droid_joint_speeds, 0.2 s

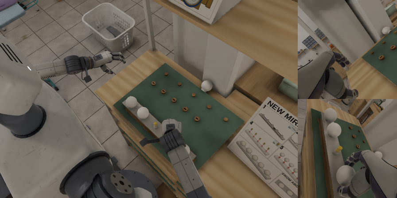R joints 27 46 -68 124 28 -56 23, 372 -78 80, 0 -2 -100, 64 77 -1, 61, tips 15 9 124, 24 84 125, 6 85 125, -10 39 63, -21 39 58. L joints -37 54 7 120 20 -14 30, 437 353 136, 45 -10 -88, -86 20 -47, 71, tips 15 -4 124, 23 -90 125, 6 -90 125, -10 -40 66, -21 -39 60. Torso joints 870. Base. Camera 135 -373 1022, 27 45 -85, 74 -67 -12

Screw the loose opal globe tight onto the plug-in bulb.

[0.89, 0.10, -0.63, -0.47, 2.03, 0.55, -2.44, 0.37, 0.000, 0.000, 0.000, 0.000, 0.000, 0.000, 0.000, 0.000, 0.000, 0.000, 0.000, 0.007, 0.000, 0.000, 0.000, -0.01, 0.00, 0.01, 0.00, 0.00, 0.00, 0.00, 0.26, 0.000, 0.000, 0.000, 0.000, 0.000, 0.000, 0.000, 0.000, 0.000, 0.000, 0.000, 0.000, 0.000, 0.000, 0.000, 0.000, 0.000, 0.000, 0.00]
